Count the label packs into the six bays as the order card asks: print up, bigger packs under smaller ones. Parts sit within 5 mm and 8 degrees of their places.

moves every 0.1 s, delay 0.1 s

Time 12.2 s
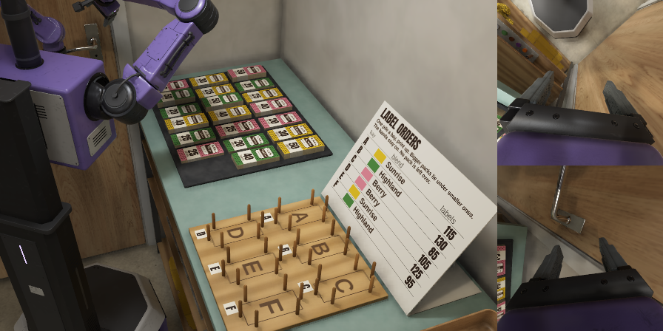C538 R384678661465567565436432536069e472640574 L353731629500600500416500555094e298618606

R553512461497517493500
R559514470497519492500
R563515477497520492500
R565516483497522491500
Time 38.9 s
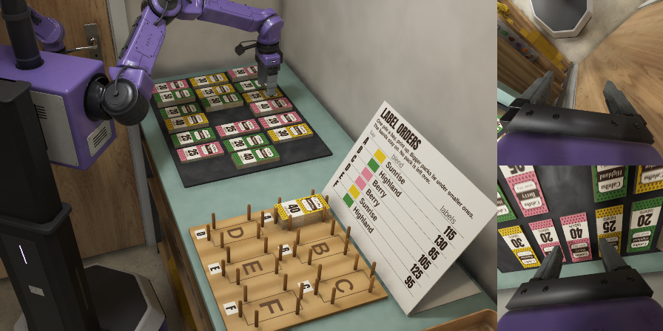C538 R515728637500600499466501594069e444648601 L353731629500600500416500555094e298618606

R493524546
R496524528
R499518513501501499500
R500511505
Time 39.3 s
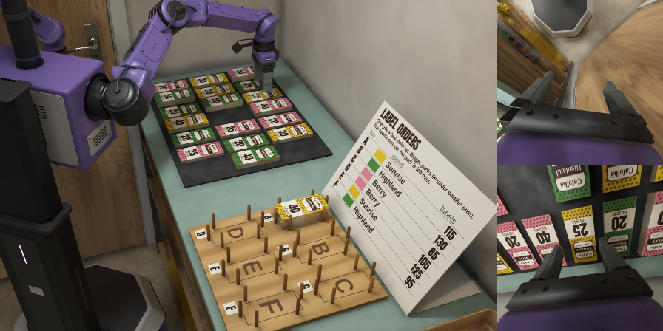C538 R513736649500600499467501594069e447656604 L353731629500600500416500555094e298618606

hold
R500502500
hold
hold
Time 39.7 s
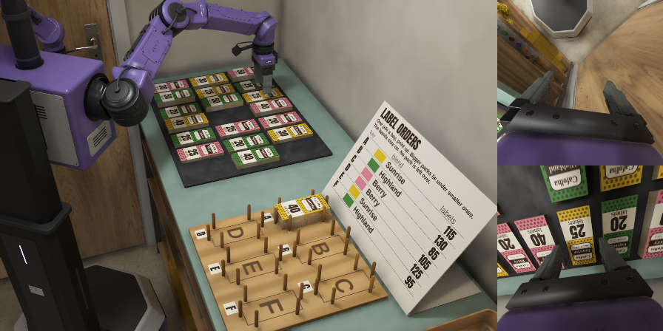C538 R513737650500600499467501594069e447656605 L353731629500600500416500555094e298618606

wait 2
R500505499
R499510499
R499515499
R499516499
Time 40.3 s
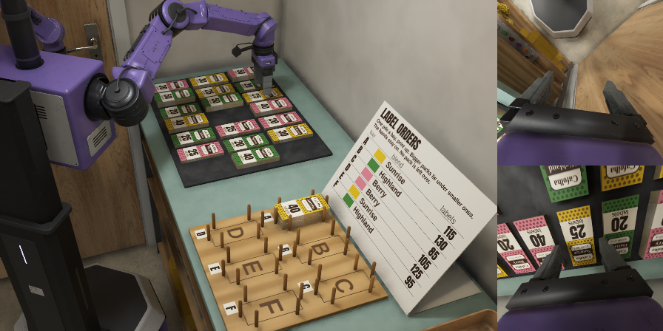C538 R513738650500600500467501594069e447657605 L353731629500600500416500555094e298618606

R500516499e500509504
R500515499e500509504
R500512500e500508503
R500508500e501505502
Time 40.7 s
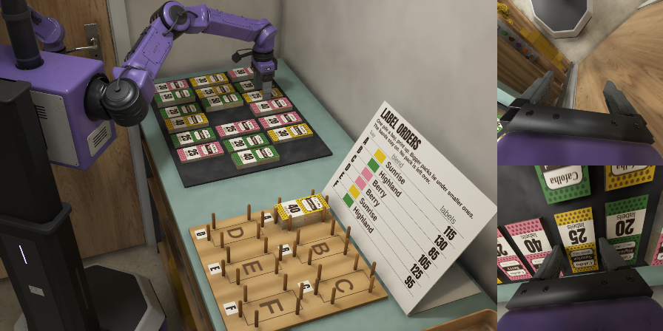C538 R513744649500600499467501594069e447660606 L353731629500600500416500555094e298618606

Re501503501
R500501500
hold
R499500500500500500460
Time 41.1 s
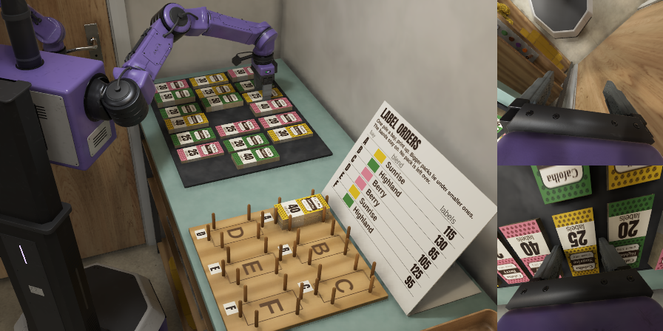C538 R513745649500600499467501594069e447661606 L353731629500600500416500555094e298618606

R500500500500500500460
R500500500500500500460
R500500500500500500490
R500498500500500500490
R500490500500500500490
R500479499
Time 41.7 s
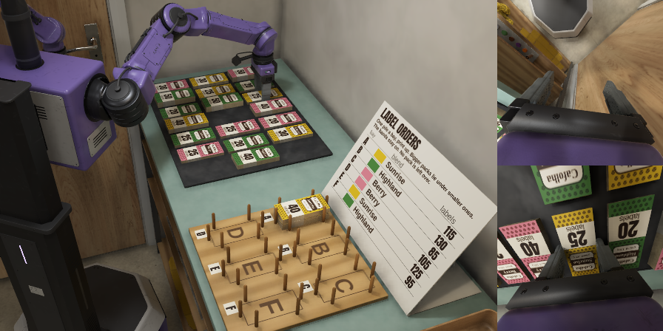C538 R513745649500600499467501594057e447661606 L353731629500600500416500555094e298618606

R501464493
R502452484
R504451468e490466487
R506457454e488464484
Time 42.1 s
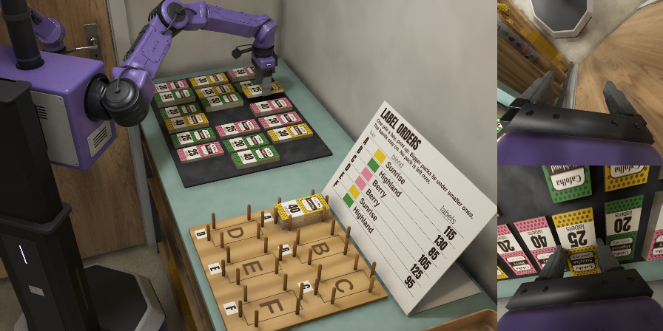C538 R514734647501600500467500594057e445652603 L353731629500600500416500555094e298618606

R508469441e489467484
R509480434e492471483
R510489430e495476484
R511496429
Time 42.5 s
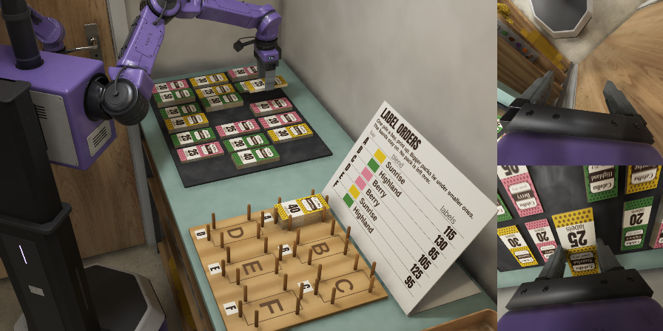C538 R516724629501600500467500594057e442642598 L353731629500600500416500555094e298618606

R510499429
R510500429
R510500428e508486484
R510500429e510488484
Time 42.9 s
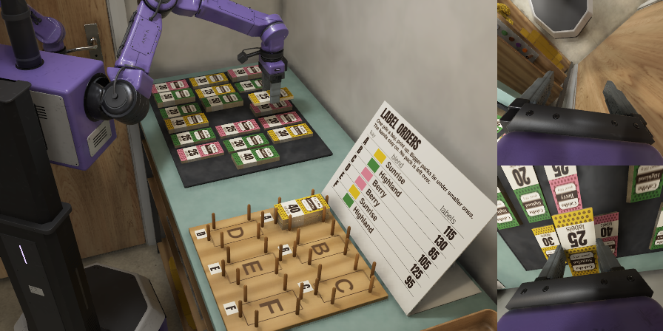C538 R520723607500600500467500594057e443636592 L353731629500600500416500555094e298618606

R510500429e512489484
R510500429e515490482
R510500429e517491480
R510500429e519492479
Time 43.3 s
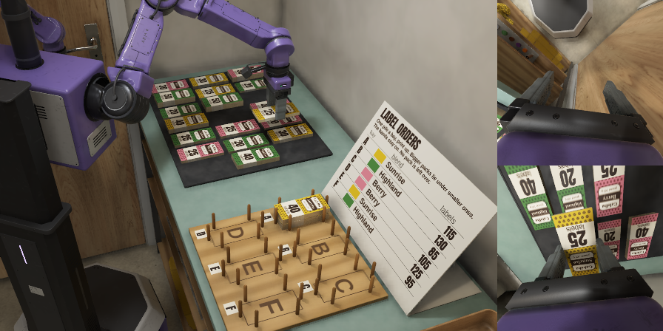C538 R522723587500600500467500594057e446633588 L353731629500600500416500555094e298618606

R510500430e521493478
R510499430e523494477
R510499430e524495475
R510500429e525497473
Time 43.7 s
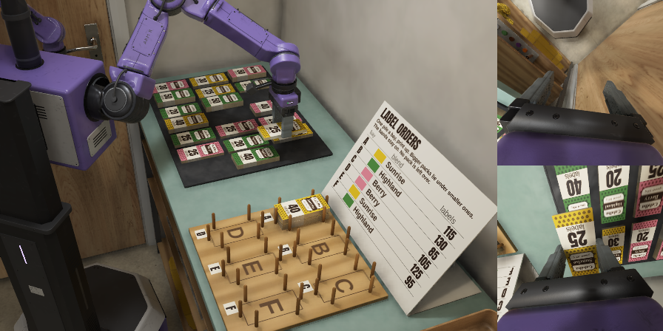C538 R526723561500600500467500594057e454630579 L353731629500600500416500555094e298618606

R510500429e526499471
R510500429499500500500
R510500429
R510500430
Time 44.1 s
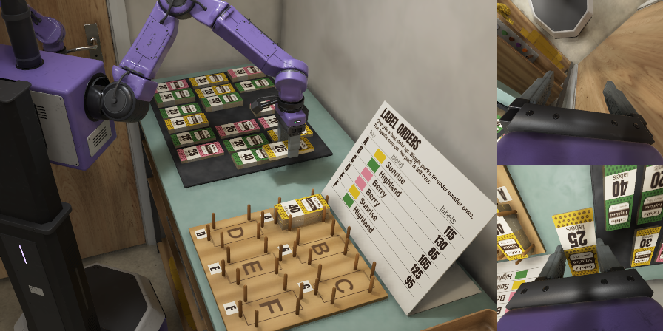C538 R529724539500600500467500594057e463630569 L353731629500600500416500555094e298618606

R510500430
R510501430e526508464
R510503433e525511465
R509505439e523512467
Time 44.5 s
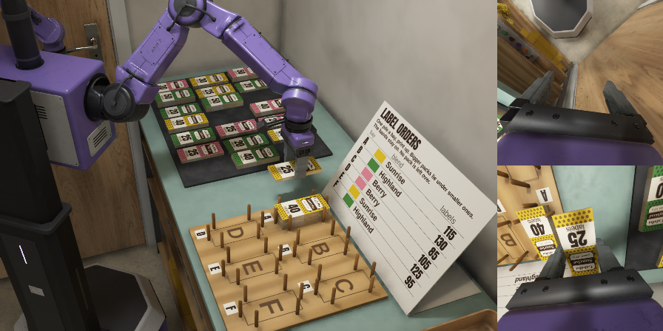C538 R532724516500600500467500594057e471631556 L353731629500600500416500555094e298618606

R507507452e519512473
R505508466e515512484
R503508482e511511495
R502506492e508509503
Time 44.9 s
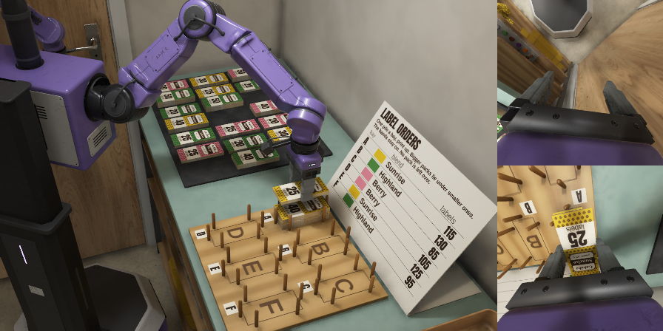C538 R534726501500600500467500594057e476635550 L353731628500600500416500555094e298618606

Re505506504
hold
hold
hold
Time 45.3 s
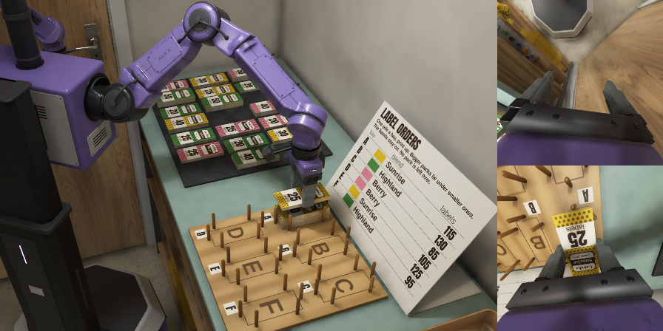C538 R535728500500600499467501594057e478637551 L353731629500600500416500555094e298618606

R500503501
R501507501
R501512501
R501514500
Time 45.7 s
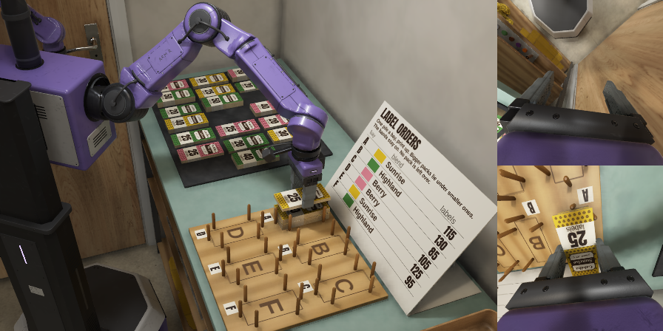C538 R535729500500600499467501594057e478638550 L353731629500600500416500555094e298618606

R500515500
R499514500
R500511500
R500507500500500500512
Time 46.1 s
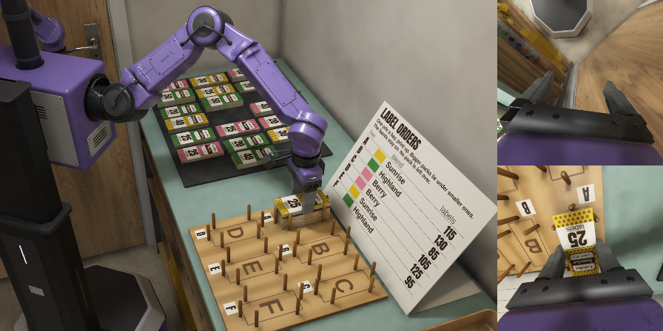C538 R535734500500600499467501594057e480639550 L353731629500600500416500555094e298618606

hold
hold
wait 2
Re497496493
Re494491485
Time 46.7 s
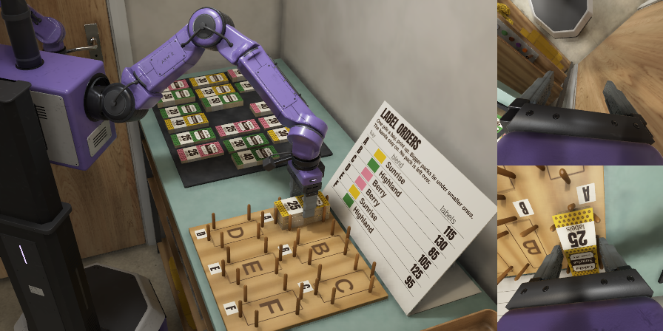C538 R535735500500600499467501594069e480639549 L353731629500600500416500555094e298618606

Re491488478
R500499500e490487476
R500492501e488486479
R499482503e486485488
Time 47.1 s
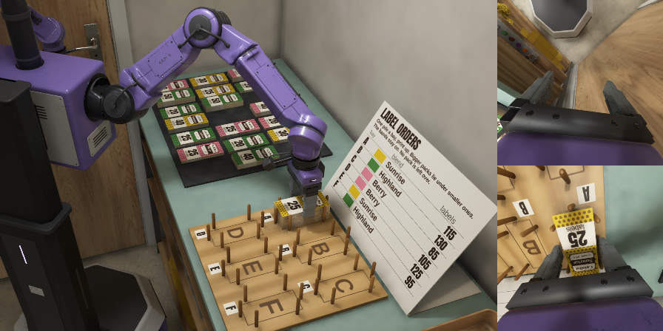C538 R535735500500600499467501594069e478636544 L353731629500600500416500555094e298618606

R495474515
R489471531
R483475549
R478482561
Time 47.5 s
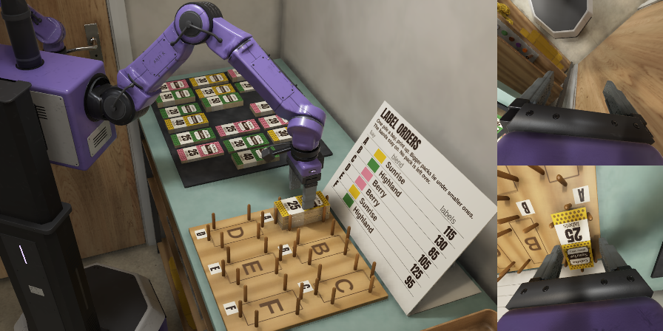C538 R533727505500600499467501594069e470629545 L353731628500600500416500555094e298618606

R475491567
R473497569
R471500570
R469501569e465492538
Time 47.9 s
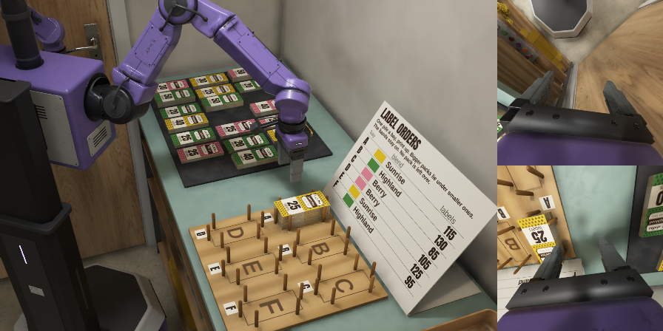C538 R526724526501600499467501594069e459624558 L353731629500600500416500555094e298618606

R468501569e463494537
R466502568e462496535
R465502568e460497531
R464503567e459499528
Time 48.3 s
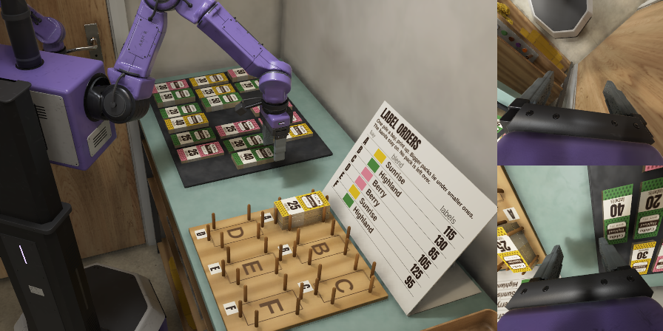C538 R516724548501600499467502594069e447622570 L353731629500600500416500555094e298618606

R463502566e458500525
R462502565e458502522
R460502564e457503519
R459502563e457505517
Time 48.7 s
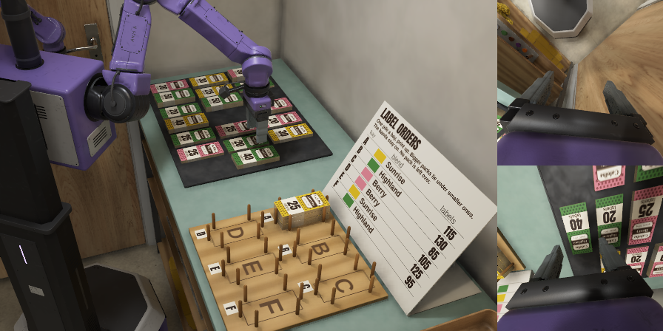C538 R504725569501600499467502594069e433622578 L353731629500600500416500555094e298618606

R458502563e457506514
R457502562e460505508
R455502561e468499498
R454502560e477494488
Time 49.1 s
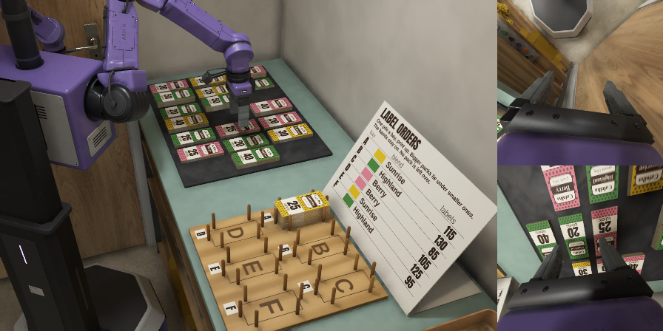C538 R491725589501600498467502594069e420624581 L353731629500600500416500555094e298618606

R453502559e486491483
R453501559e493491482
R452501558e498492484
R450501558e503493488
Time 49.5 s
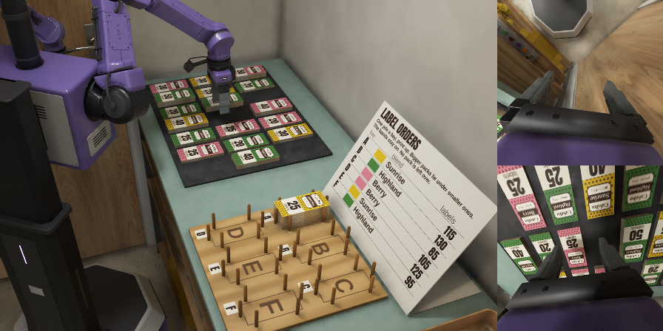C538 R477726607501600498467502594069e415622577 L353731629500600500416500555094e298618606

R448501557e506495492
R447501556e509497497
R446503555e511500502
R446505553e514503508
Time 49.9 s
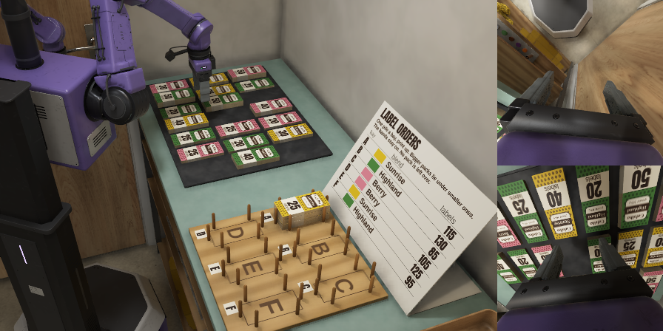C538 R461727625501600498467502594069e417621575 L353731629500600500416500555094e298618606

R447511550e517506514
R451516546e515510519
R461521536e510512521
R474523524e508512519
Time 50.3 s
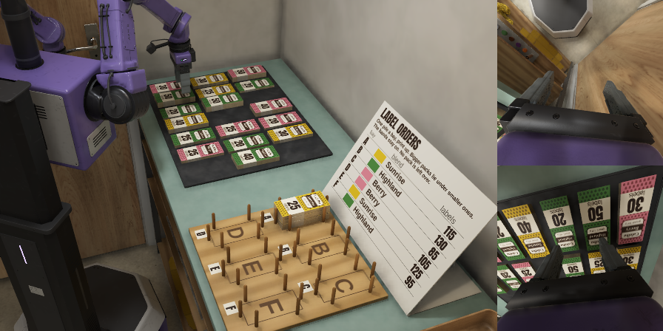C538 R446729639501600498467502594069e420622579 L353731629500600500416500555094e298618606

R486519512e509508513
R494513505e511504507
Re509501502
hold
